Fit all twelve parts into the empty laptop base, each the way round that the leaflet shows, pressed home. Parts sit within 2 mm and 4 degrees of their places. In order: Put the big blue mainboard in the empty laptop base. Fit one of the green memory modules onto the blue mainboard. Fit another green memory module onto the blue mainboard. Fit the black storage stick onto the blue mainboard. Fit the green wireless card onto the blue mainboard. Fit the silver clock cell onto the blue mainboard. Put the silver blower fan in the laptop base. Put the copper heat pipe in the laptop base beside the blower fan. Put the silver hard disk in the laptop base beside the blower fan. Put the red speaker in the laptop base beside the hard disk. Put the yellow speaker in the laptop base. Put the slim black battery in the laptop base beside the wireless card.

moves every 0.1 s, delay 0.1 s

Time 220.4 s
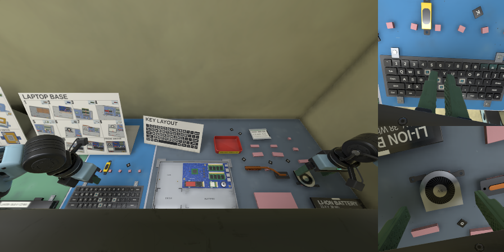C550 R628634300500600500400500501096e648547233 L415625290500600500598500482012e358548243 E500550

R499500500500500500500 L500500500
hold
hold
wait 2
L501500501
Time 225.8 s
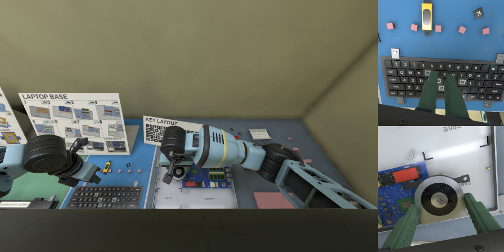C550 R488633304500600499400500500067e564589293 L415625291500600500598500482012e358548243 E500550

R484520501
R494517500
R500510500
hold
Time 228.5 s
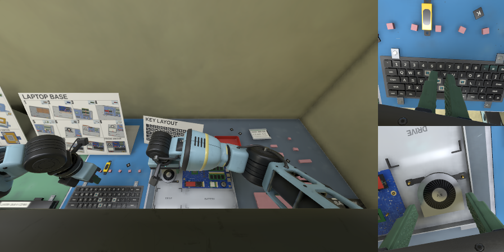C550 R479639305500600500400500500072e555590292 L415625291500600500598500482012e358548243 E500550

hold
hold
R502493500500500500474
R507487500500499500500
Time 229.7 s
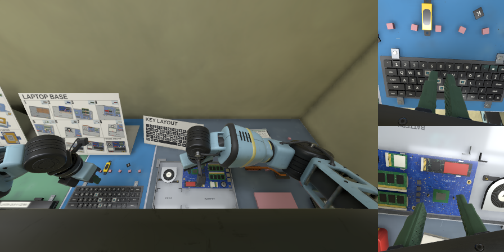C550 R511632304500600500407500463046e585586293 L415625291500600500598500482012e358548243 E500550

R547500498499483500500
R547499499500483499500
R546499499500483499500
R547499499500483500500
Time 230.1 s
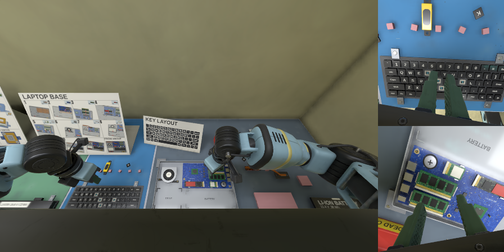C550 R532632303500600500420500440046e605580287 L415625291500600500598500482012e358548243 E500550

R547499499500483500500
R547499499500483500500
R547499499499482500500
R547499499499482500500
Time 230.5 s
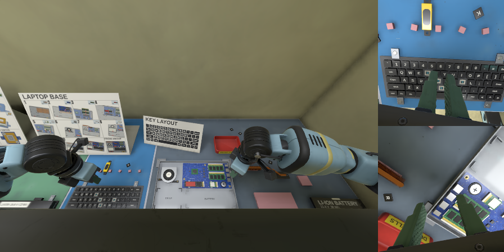C550 R553632303500600500439500421046e623573276 L415625291500600500598500482012e358548243 E500550

R547499499500483500500
R547499499500483499500
R547499498500482499500
R547499499500482500500
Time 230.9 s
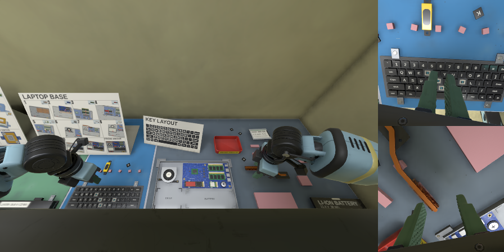C550 R576631302500600500465500406046e638562259 L415625291500600500598500482012e358548243 E500550

R547499499500483500500
R546499499500483500500
R544500498500483500500
R539501498500485500500
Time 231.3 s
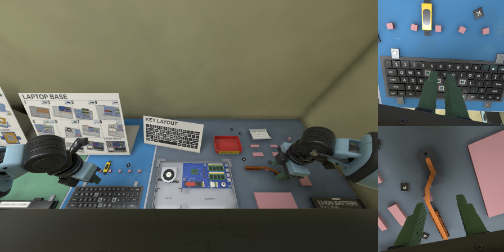C550 R594631302500600500488500401046e644556248 L415625291500600500598500482012e358548243 E500550

R526504499500490500500
R514507500500495499500
R505506500
hold
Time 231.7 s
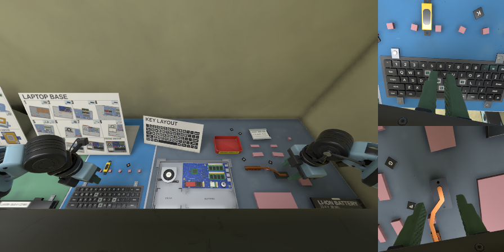C550 R604633302500600500501500400046e646552242 L415625291500600500598500482012e358548243 E500550

hold
R500500500
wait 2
R500505500500500500470
R500511500
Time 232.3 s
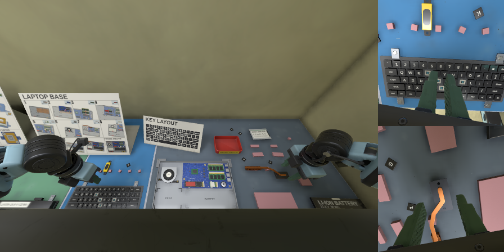C550 R604634302500600500501500400042e646553242 L415625291500600500598500482012e358548243 E500550

R500514499
R501514499
R501512500
R500509500
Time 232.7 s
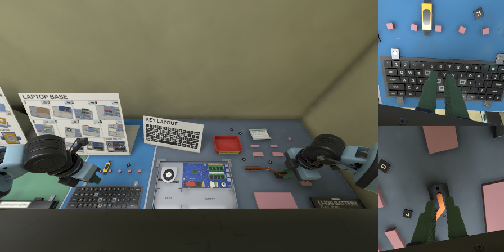C550 R604639301500600500500500400016e645554243 L415625291500600500598500482012e358548243 E500550

R500506500
R500505500
hold
hold
hold
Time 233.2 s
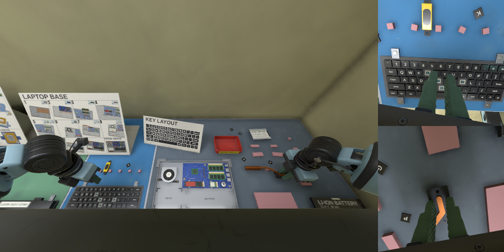C550 R604641302500600500500500400016e645556244 L415626291500600500598500482012e358548243 E500550

R500502500500500499484
hold
R500502500500500500500
hold
hold
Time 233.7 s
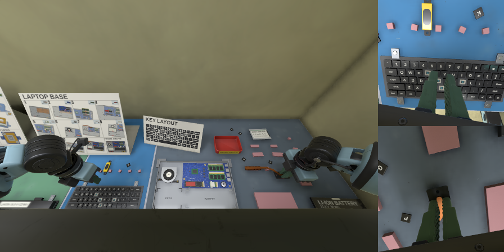C550 R604641302501600500500500400007e645556244 L415626291500600500598500482012e358548243 E500550

hold
R499495500
R495488500
R484480501e500494505
R471477502
R459485503
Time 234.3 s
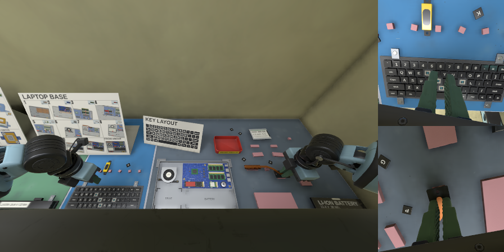C550 R601636302501600501500501400007e645554244 L415625291500600500598500482012e358548243 E500550

R451496502
R448500502
R448500503500500501500
R448500503
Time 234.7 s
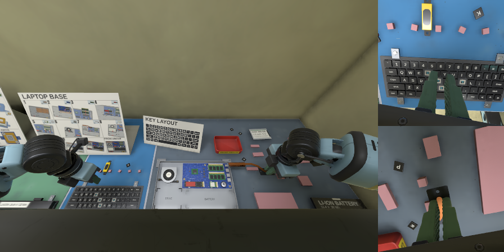C550 R581632302501600500500500400007e640560256 L415625291500600500598500482012e358548243 E500550

R448500503
R447500503e468516537
R448500503
R448500503
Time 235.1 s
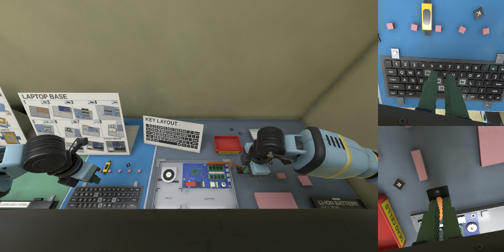C550 R558633304501600500500500400007e628569272 L415625291500600500598500482012e358548243 E500550

R448500502500500501500
R448499502
R448500502
R448500503
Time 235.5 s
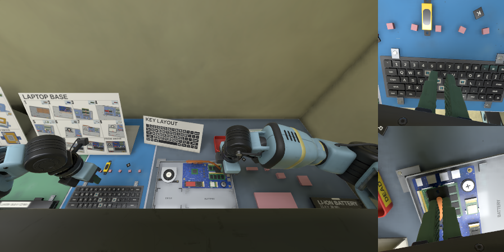C550 R535633305500600500500500400007e610576286 L415626291500600500598500482012e358548243 E500550

R450501503
R458507502
R469514501
R483517500
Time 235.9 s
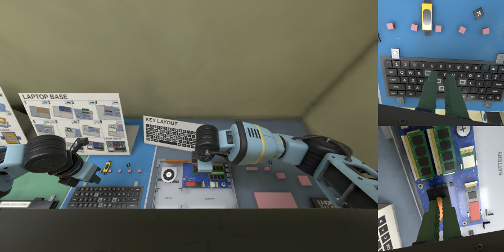C550 R513634306500600500500500400007e590580294 L415626291500600500598500482012e358548243 E500550

R494516500
R499509500
R500503500
hold
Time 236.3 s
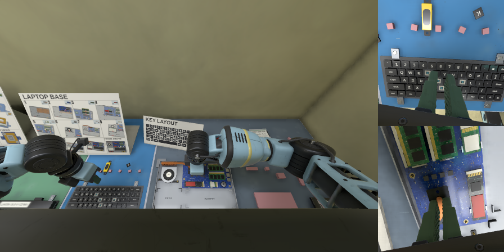C550 R509640306500600500500500400007e585584294 L415626291500600500598500482012e358548243 E500550

hold
hold
R501502500
R501504500499501501500
R500505500
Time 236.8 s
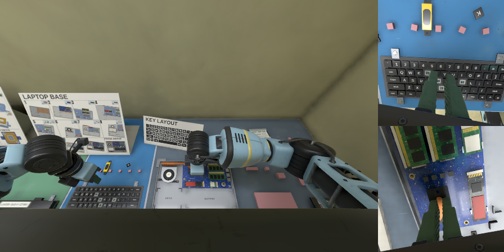C550 R509641306500600500500500400007e585584294 L415626291500600500598500482012e358548243 E500550

R500504500
R500503500
R500502500
hold
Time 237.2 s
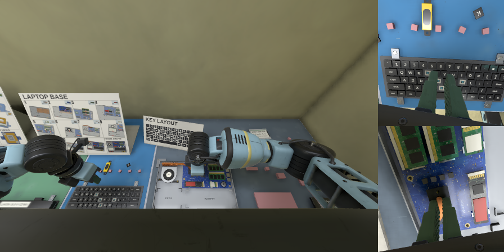C550 R509643306499600499499499400007e585585293 L415626291500600500598500482012e358548243 E500550

hold
R500505500
R500509500
R500513500500500500500
R500516500
R500516500
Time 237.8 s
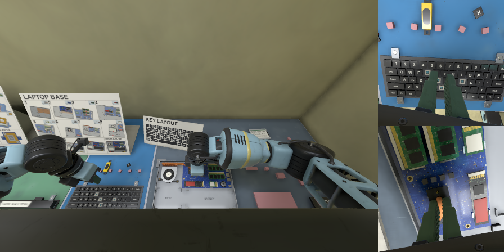C550 R509643307499600500500500400007e585585294 L415626291500600500598500482012e358548244 E500550

hold
R500512500
R500508500
R500504500
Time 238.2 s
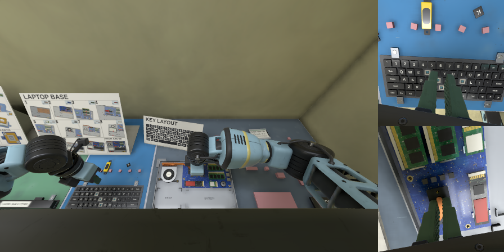C550 R509643307499600500500500400007e585585294 L415626291500600500598500482012e358548244 E500550

R500500500
R500499500
hold
hold
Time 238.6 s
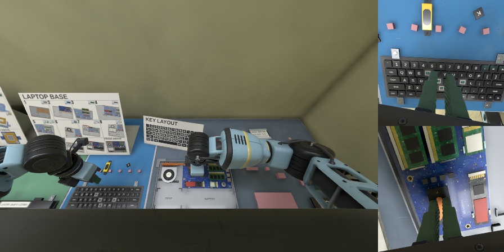C550 R509643306499600500499500400007e585585293 L415625291500600500598500482012e358548243 E500550

hold
R500500500500500500510
R500500500500500500507
hold
hold
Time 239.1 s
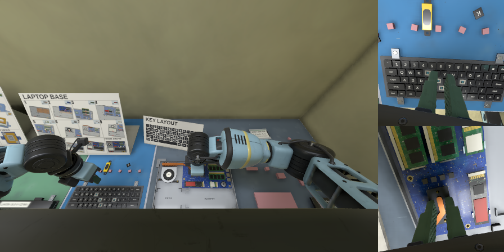C550 R509643306499600500499500400014e585585293 L415626291500600500598500482012e358548243 E500550

R500499500
R500494500
R500489500
R500486500
R500486500
